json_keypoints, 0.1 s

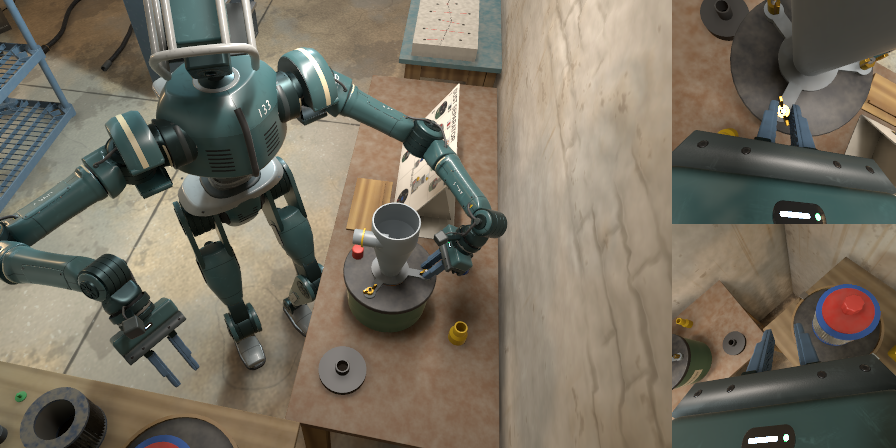R 508 -325 381, 67 17 -72, 25 -97 0, 29. L 491 273 166, -27 -48 -83, -87 49 -1, 17. Base. Camera 930 -273 1198, -52 33 -78, 55 84 -1
{"right": {"points": [427.6, -345.6, 467.6, 501.8, -301.5, 380.7, 513.9, -348.9, 380.8]}, "left": {"points": [523.3, 331.5, 266.1, 475.3, 282.5, 165.9, 507.7, 264.2, 166.2]}, "base": [0.0, 0.0, 0.000]}

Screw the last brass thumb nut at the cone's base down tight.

{"right": {"points": [427.8, -345.6, 467.6, 501.8, -301.5, 380.6, 514.0, -348.9, 380.7]}, "left": {"points": [524.4, 329.9, 264.8, 469.4, 284.8, 165.0, 511.9, 259.8, 165.1]}, "base": [-0.1, -0.1, 0.000]}
